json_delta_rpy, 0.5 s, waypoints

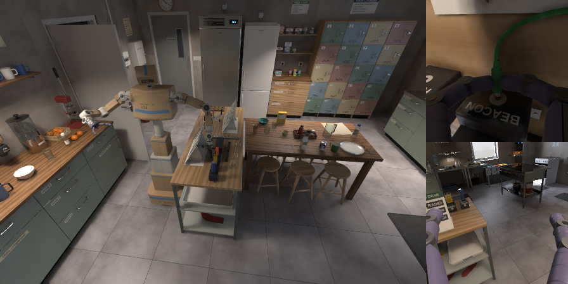R 441 -313 439, 44 89 -7, 89 -45 -13, 126, tips 0 -74 146, 0 74 147. L 265 611 32, 37 9 -92, -93 3 -37, 5, tips 0 11 129, 0 -11 130. Base. Camera 1794 831 1324, -81 -10 -58, -11 99 -2

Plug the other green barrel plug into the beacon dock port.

{"right": {"position": {"x": -0.4, "y": 0.1, "z": 0.0}}, "left": {"position": {"x": 0.5, "y": 8.8, "z": 0.5}, "rotation": {"roll": 0.1, "pitch": 0.0, "yaw": 0.0}, "grip": 0.00, "thumb": {"thumb_x": 0.0, "thumb_y": -6.9, "thumb_z": -4.0}, "index": {"index_x": 0.0, "index_y": 12.0, "index_z": -8.0}}, "base": {"forward": 0.5, "left": -0.1, "turn_left": 0.0}}
